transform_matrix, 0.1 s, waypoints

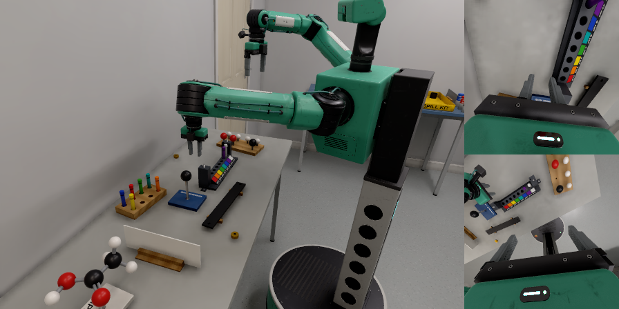R 487 8 476, 0 0 -100, 0 -100 0, 110. L 621 267 131, 0 0 -100, -95 -32 0, 32. Base. Camera -215 1117 722, 53 -72 -45, -80 -60 2
right matrix: 1.000 0.000 -0.002 0.487 0.000 -1.000 -0.001 0.008 -0.002 0.001 -1.000 0.476; gripper: 0.110
left matrix: 0.316 -0.949 0.000 0.621 -0.949 -0.316 -0.004 0.267 0.004 0.002 -1.000 0.131; gripper: 0.032
base: 0.000 0.000 0.000

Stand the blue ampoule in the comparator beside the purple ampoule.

right matrix: 1.000 0.000 -0.002 0.487 0.000 -1.000 -0.001 0.007 -0.002 0.001 -1.000 0.475
left matrix: 0.322 -0.947 -0.005 0.629 -0.947 -0.322 -0.003 0.330 0.001 0.005 -1.000 0.130
